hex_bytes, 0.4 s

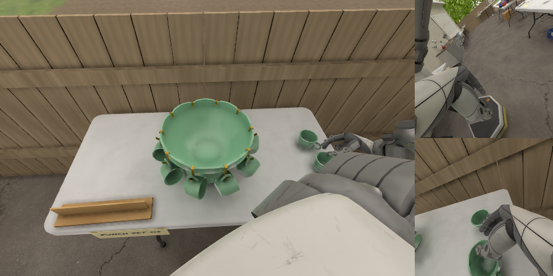R 504 638 467, -81 59 -4, 10 21 97, 31, tips 15 27 134, 25 74 135, 7 74 136, -11 43 71. L -501 373 82, 0 100 0, -28 0 96, 21, tips 14 -25 134, 16 -76 135, 7 -47 80, -11 -43 71. Base. Head -38 50. Camera 726, 0 77 64, 100 0 0

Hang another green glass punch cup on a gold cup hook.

745835885800800800D048158418017F77B480080078E7F3800800800800800800800800800CE1800800800800800800800800800800800800800800800800800
